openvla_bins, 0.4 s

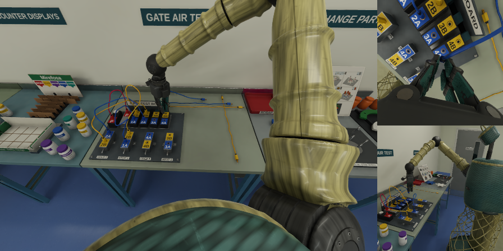R -135 -94 801, 0 70 72, 78 -45 44, 15. Base. Head -30 46. Camera 671, 0 -69 -72

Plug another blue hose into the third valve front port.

98 147 157 162 89 132 0 128 128 128 128 128
